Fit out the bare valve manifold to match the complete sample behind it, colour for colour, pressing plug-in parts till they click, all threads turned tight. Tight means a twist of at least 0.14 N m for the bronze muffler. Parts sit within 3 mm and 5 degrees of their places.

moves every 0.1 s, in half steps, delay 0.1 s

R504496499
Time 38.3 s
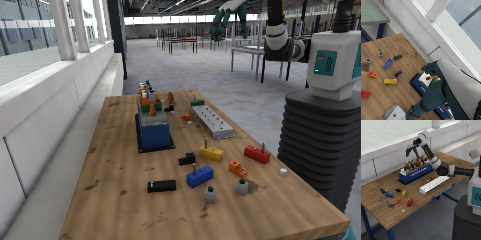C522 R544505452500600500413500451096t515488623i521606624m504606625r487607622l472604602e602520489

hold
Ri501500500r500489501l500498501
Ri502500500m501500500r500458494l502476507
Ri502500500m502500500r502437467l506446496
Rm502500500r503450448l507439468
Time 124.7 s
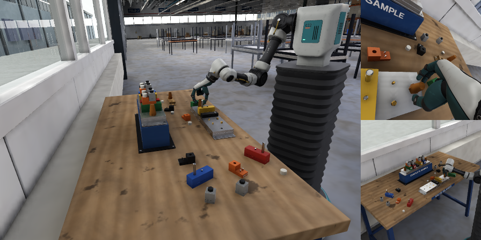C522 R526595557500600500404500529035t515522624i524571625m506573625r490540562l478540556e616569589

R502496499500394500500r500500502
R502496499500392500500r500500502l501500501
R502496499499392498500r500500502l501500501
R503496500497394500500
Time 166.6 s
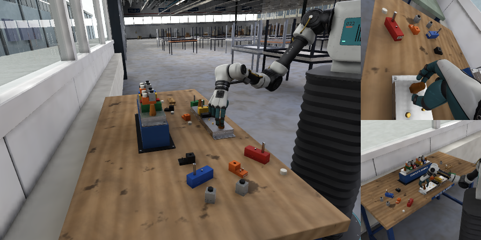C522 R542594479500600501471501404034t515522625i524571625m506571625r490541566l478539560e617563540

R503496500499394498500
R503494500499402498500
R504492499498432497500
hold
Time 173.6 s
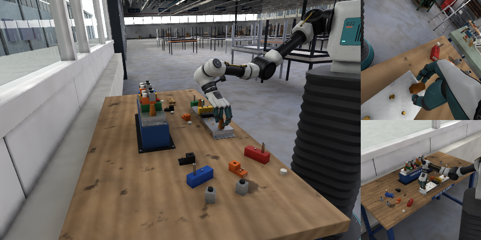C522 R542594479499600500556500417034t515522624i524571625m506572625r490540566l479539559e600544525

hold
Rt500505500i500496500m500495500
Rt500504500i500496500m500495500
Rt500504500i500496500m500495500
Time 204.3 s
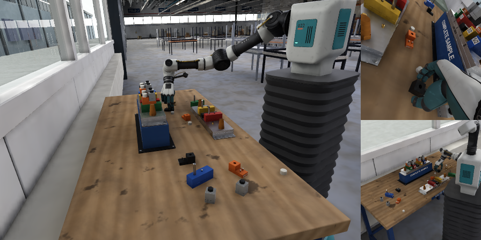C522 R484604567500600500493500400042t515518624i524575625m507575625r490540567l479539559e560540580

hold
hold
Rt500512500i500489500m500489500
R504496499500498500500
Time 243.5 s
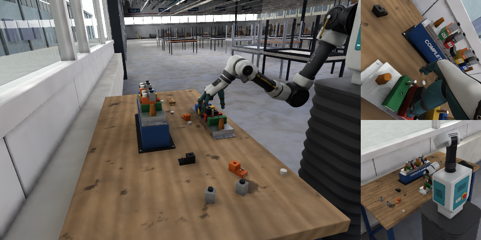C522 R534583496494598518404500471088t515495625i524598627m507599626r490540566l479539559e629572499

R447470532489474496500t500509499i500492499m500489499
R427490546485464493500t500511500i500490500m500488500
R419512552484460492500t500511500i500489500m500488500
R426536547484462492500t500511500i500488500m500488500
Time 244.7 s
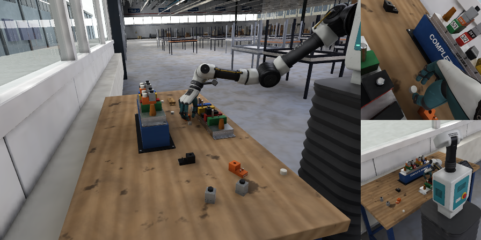C522 R509600511500600500425500433027t515526624i524568625m506568624r490540566l479539559e603551513

hold
hold
R502510499
R502524499
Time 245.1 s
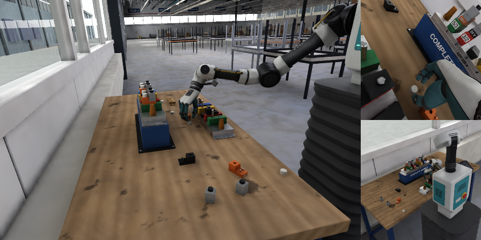C522 R509600511500600500426500433033t515523625i524571625m506571625r490540567l479539560e603551513

R503528498
R503522498
R503510498
hold
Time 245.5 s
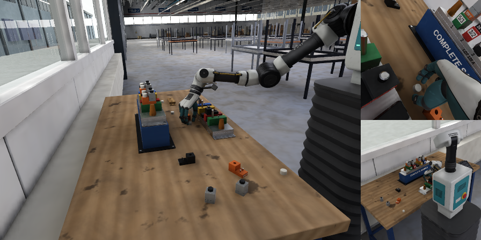C522 R509606511500600500425500433033t515523625i524571625m506571625r490540567l479539560e603551512

hold
hold
R502496499
Rt500506500i500495500m500496500
hold
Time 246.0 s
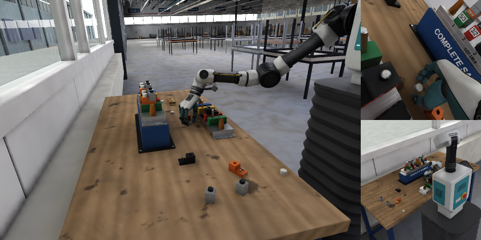C522 R509606511500600500425500433032t515523625i524570625m506570625r490540567l479539560e602551512

Rt500506500i500495500m500495500
Rt500505500i500495500m500496500
Rt500505500i500495500m500496500
Rt500505500i500495500m500495500
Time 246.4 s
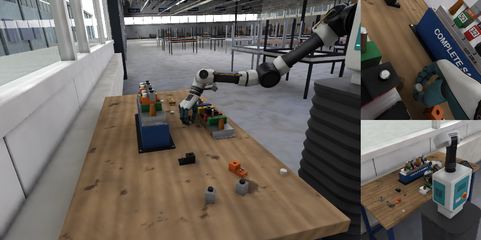C522 R509606511500600500425500433018t515531625i524564626m506565625r490540567l479539560e602551512

Rt500505500i500494500m500495500
Rt500502499i500498499m499500500
Rt501511496i499495498m500497498r500500498l500500499
Rt502521492i498491496m500492496r500500497l501500497
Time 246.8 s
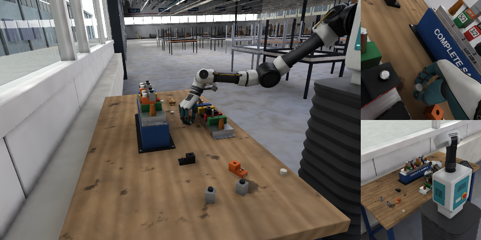C522 R509606511500600500425500433015t515532625i524561626m506562625r490540567l479539560e602551512

Rt503526490i498488496m500489495r500500497
Ri497487495m499489495r500500497l501501497
Rr500500497
R503494498m499488495r500500497l500500498
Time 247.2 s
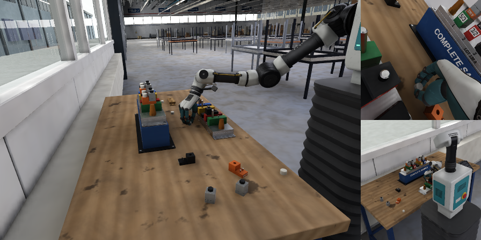C522 R509606511500600500425500433011t515535624i524561625m506562625r490540563l479540556e602551512

R503482498r500500497l500500498
R504462499
R512436496m500489495r500501497l500501498
R524414492
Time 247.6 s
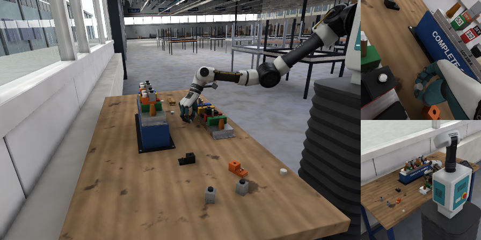C522 R509602511500600500425500433011t515535624i523560625m506561625r490540560l479540554e603551513

R542402486
R561400482r500501498l500501498
R578412477
R587430473
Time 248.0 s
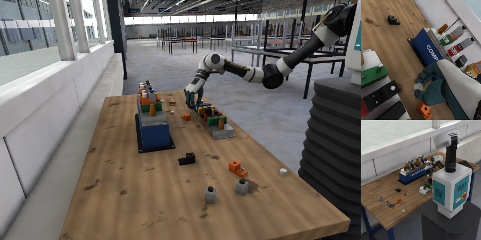C522 R518584508499600501425500433011t515535624i523560625m506561625r490542557l478541552e610554520

R578458475r499501499
R557488480
R532506489
hold
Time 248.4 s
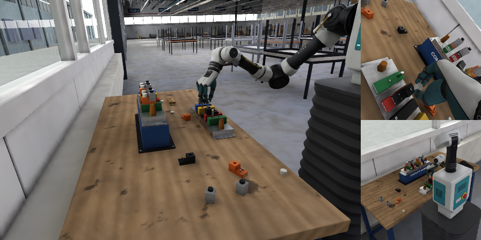C522 R531577504500600501425500433011t515535624i523560625m506561625r490542556l478542551e621557529

R503500498
hold
hold
R503504498499500498500
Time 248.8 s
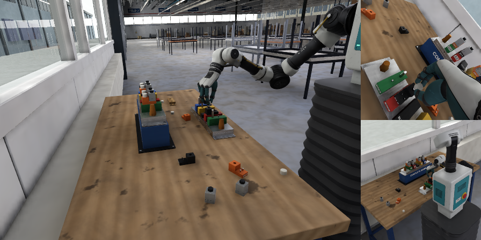C522 R532578504500600500426500433011t515535624i523560625m506561625r490542556l478542551e622557530

R503508498
R503510498499500498500
R502508499
R502506499
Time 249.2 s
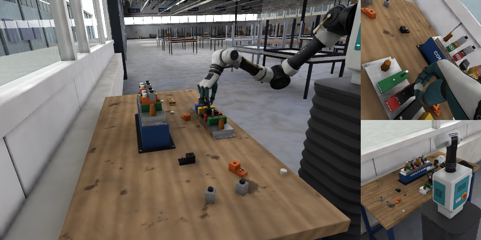C522 R532580504501600499425500433011t515535624i523560625m506561625r490542556l478542551e623558529

R503506498
R503506498
R500504497
R500502497
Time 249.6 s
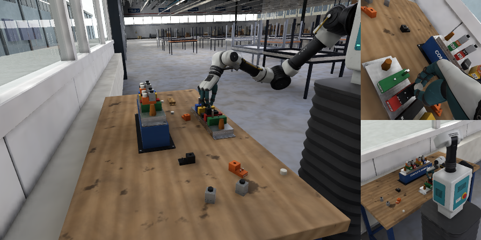C522 R532582504501600499426500433011t515535624i523560625m506562625r490542556l478542551e623558529

hold
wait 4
R503494498
hold
hold
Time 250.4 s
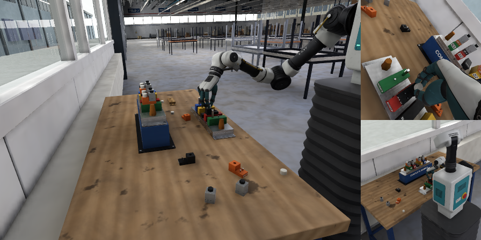C522 R532582504501600499425500433011t514535624i523560625m506561625r490542556l478542551e623558529

hold
Rt501512496i499493498m500494498
Rt499500500i500499500m500499500
Rt500498500i500502500m500502500
Rt500496500i500504500m500504500
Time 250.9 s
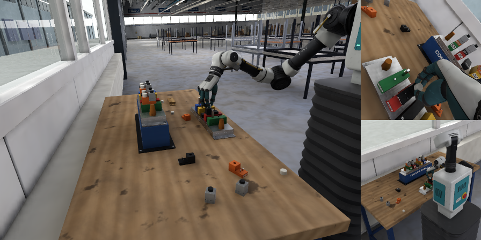C522 R532582504501600499426500433014t514533624i523561626m506562625r490542556l478542551e623558529

Rt501497500i500504500m500504500
Ri500503500m500503500
Rt501497500m501500500r500500503l501498502
Rr500499504l500499503
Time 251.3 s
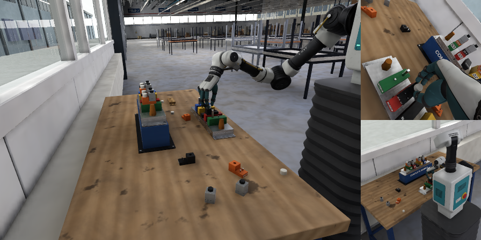C522 R532582504501600499426500433021t515530624i523565625m506567625r490542556l478542551e623558529

R502492499r500498507l501498506
R503486498501500502500m500501500l500500504
R501478494m500501500r500500504l500500502
R498478494501500502500r500500502l500500502
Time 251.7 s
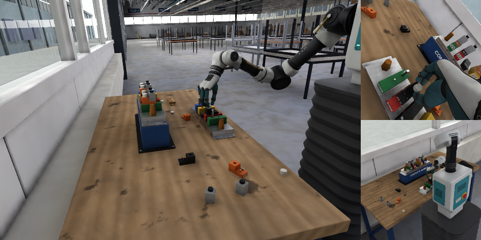C522 R532581504501600500425500433023t515528624i523566625m507566625r490540563l478540557e623558529

R489480488r500500502
R481488481
R480494480r500500501l501500501
R485498483
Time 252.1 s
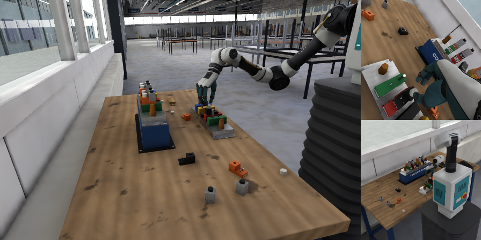C522 R530578502500600500426500433023t515528624i523566625m507567625r490541565l478540558e620558526

R494502492
R499508496l500499501
R502512499
R503514498
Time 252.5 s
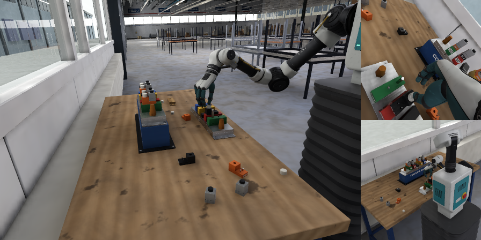C522 R528579500500600500425500433023t515528624i523566625m507567625r490541566l479539559e618559522

R503518498
R502524499
R502526499t500499501
R502526499
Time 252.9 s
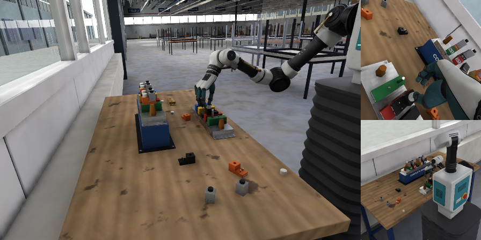C522 R528580500500600500426500433023t515528624i523566625m507567625r490541566l478539560e618559522

R502522499t500498501
R500512500
R500502500
R502494499t500497501
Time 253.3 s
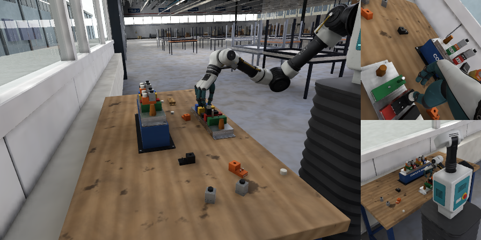C522 R528580500500600501426501433022t515529624i523566625m507567625r490541566l478539560e618559522

R502490499t500497501
R503490498t500497501
Rt500499500
Rt500501500
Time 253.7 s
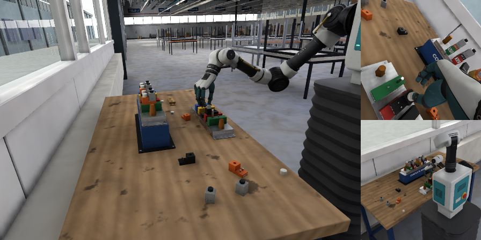C522 R528579501501600500425500433025t515526625i523566625m507567625r490541566l478539560e618559522

hold
R500494497t500496499i500506500m500505500
R500480490501496502500t500492499i500510500m500509500
R499470478501490502500t500492500
R495480446500472500500
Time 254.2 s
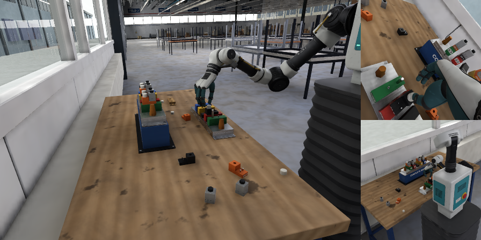C522 R528578500500600500426500433033t515523624i523571625m507571625r490541566l478539560e618559522

R492504419499456498500i500501500
R487524398500446500500
R486536396500444500500
R489542401500446500500
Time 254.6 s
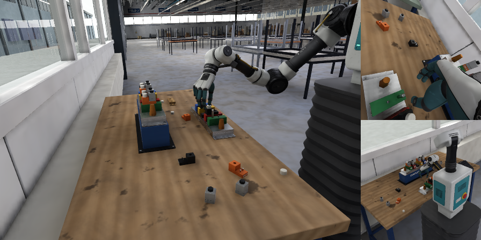C522 R526578486500600500446500416043t515518625i523575625m507575625r490541566l478539560e610559509

R492542412500452500500
R495534432501462502500
R497522452500474503500
R499510476498488501500
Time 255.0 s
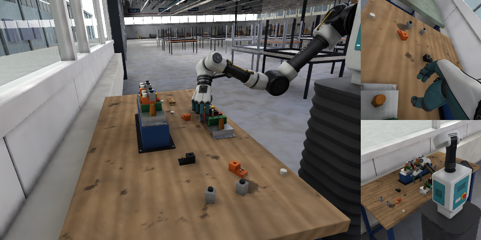C522 R524587469500600500476500403043t515518625i523575625m507576625r490541566l478539560e603556493

R501500492500496500500
hold
R503496498
hold
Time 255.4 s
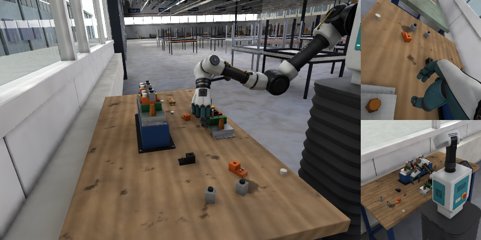C522 R523588466500600500482500402043t515518625i523575625m507575625r490541566l478539560e602555490

B503500504
B511499515
B522499530
B530499541
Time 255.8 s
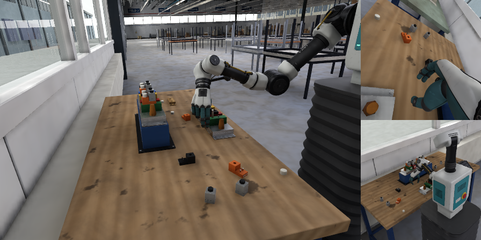C522 R522588463500600500484500401043t515518625i523575625m507575625r490541566l478539560e599555489

B533500546
B532500544
R503496498 B524499533
B513499518
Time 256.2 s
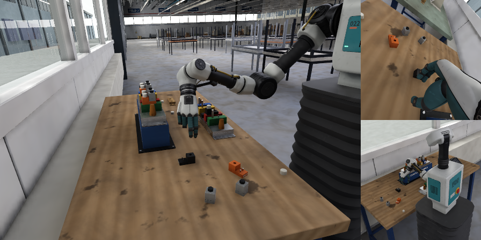C522 R507589441501600500496500400043t515518625i523575625m507575625r490541566l478539560e582555476

hold
hold
hold
hold
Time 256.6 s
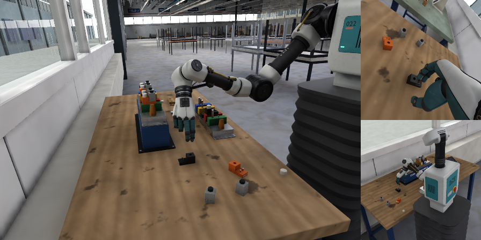C522 R505588436500600500499500400043t515518625i523575625m507576625r490541566l478539560e578556474

hold
hold
hold
hold
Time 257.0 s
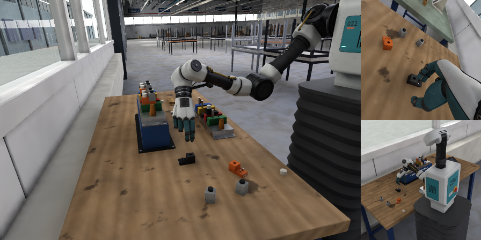C522 R504589436500600500499500400043t515518625i523575625m507576625r490541566l478539560e578555473

hold
hold
R503504483500492500500
R502512466500482500500
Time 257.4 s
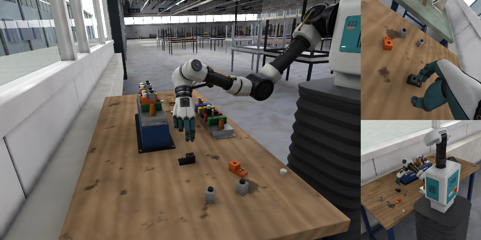C522 R505588436500600500499500400043t515518625i523575625m507576625r490541566l478539560e578555473

R503520450500474500500
R504526445500470500500
R504528455500476500500
R504526472501486502500
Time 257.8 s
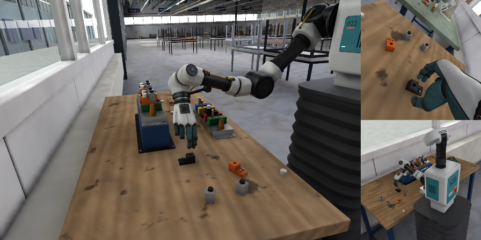C522 R505593428501600500515500401043t515518625i523575625m507576625r490541566l478539560e575550466

R503514490500494503500
hold
hold
hold
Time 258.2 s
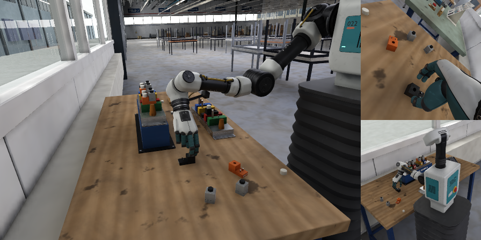C522 R505596424500600500522500402043t515518625i523575625m507576625r490541566l478539560e574548463

hold
R502514499
R502530499502500499500
R503536500
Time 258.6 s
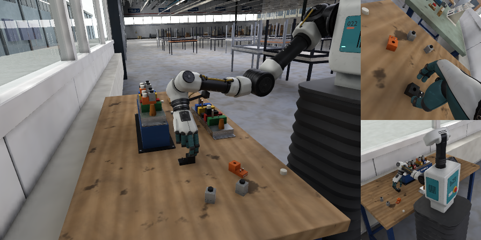C522 R505597424500600500521500402043t515518625i523575625m507576625r490541566l478539560e573548463

R503528500
R503514500
hold
hold
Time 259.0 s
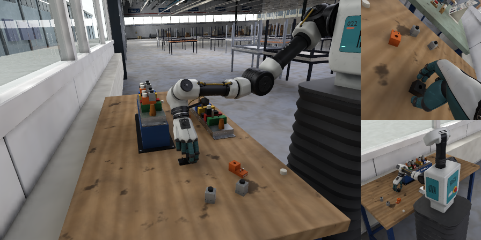C522 R505604424501600500521500402043t515518625i523575625m507576625r490541566l478539560e573547462

R504498499
hold
Rt500513500i500488500m500488500
hold
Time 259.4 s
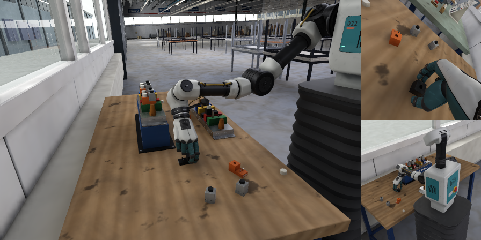C522 R505604425500600501521500402042t515518625i523575625m507575625r490541566l478539560e573547462

Rt500513500i500487500m500488500
Rt500505498i500498499m499499499
Rt501515495i499495497m499496497r500500498l501501498
Rt503525491i498491496m499491495r500500497
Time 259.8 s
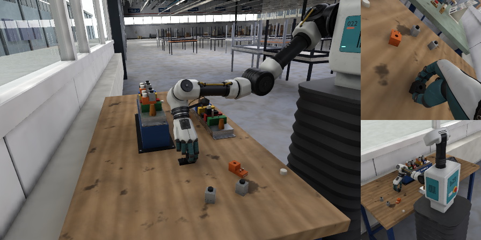C522 R505604424500600501521500402025t515526625i524566626m506566626r490541566l478539560e573547462

R502484499t503525491i498488496m500489495l501500497
R503464500500502500500i498486497m500488496r500500497l501500497
R500450517500512500500i499486496r500500497
R502446546500530500500l500500498
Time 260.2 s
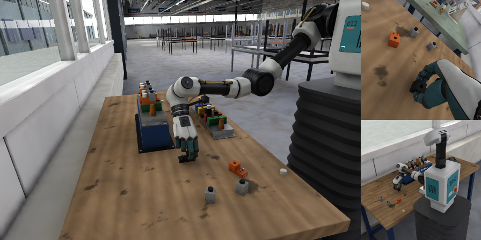C522 R505600425500600500520500402022t515529624i523566625m507567625r490540562l479539556e573547463

R500450574500546500500m499488495r500501497l500500498
R502458593500558500500
R499466600500564500500r500501497l500501498
R502472603500566500500
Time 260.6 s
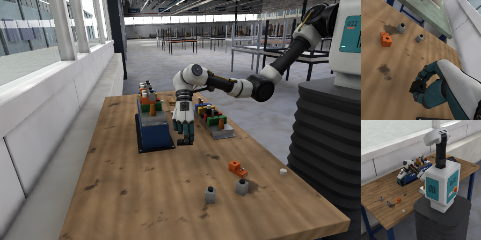C522 R504592440500600500487500401022t515529624i524566625m507566625r490541559l479540554e579556475

R499476600500564500500
R499480603500564500500r500501498l500501499
R499482603500564500500
R500482604500566500500
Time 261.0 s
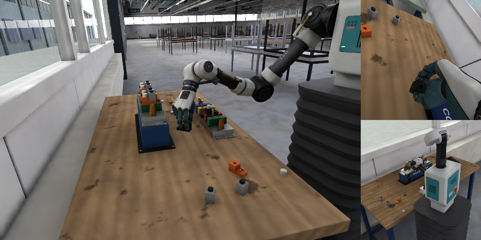C522 R504588461500600500446500416022t515529624i524566625m507566625r490542557l478541552e588562494

R500482602500566500500
R500484602500566500500
R500486597500564500500
R499488593502560499500
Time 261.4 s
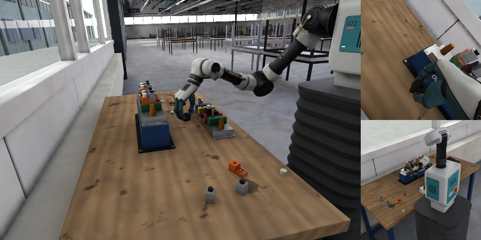C522 R503585481500600499415500448022t515529624i524566625m507566625r490542556l478541552e595561513

R499492576502548499500
R500498554501536502500
R501500529501522502500
R501500512
